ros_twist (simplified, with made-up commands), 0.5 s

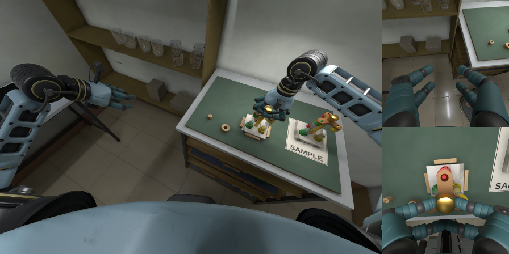R 468 -282 130, 1 2 -100, -47 -88 -2, 20, tips 19 -18 108, 19 19 108, -19 5 102, -19 -5 102. L 462 277 203, 58 -34 -75, -50 -86 0, 43, tips 19 29 131, 19 -30 131, -19 -29 131, -19 29 131. Base. Camera 124 4 552, 54 3 -84, 6 -100 0

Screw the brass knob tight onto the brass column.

right_twist: {linear: {x: 0.013, y: 0.012, z: -0.001}, angular: {x: 0.00, y: 0.03, z: -0.84}}
right_gripper: {position: 0.006}
right_thumb: {thumb_x: 0.000, thumb_y: 0.000, thumb_z: 0.000}
right_index: {index_x: 0.000, index_y: 0.000, index_z: 0.000}
right_middle: {middle_x: 0.000, middle_y: 0.000, middle_z: 0.000}
right_ring: {ring_x: 0.000, ring_y: 0.000, ring_z: 0.000}
left_twist: {linear: {x: 0.000, y: 0.000, z: 0.000}, angular: {x: 0.00, y: 0.00, z: 0.00}}
left_gripper: {position: 0.042}
left_thumb: {thumb_x: 0.000, thumb_y: 0.000, thumb_z: 0.000}
left_index: {index_x: 0.000, index_y: 0.000, index_z: 0.000}
left_middle: {middle_x: 0.000, middle_y: 0.000, middle_z: 0.000}
left_ring: {ring_x: 0.000, ring_y: 0.000, ring_z: 0.000}
cmd_vel: {linear: {x: 0.000, y: 0.000}, angular: {z: 0.000}}
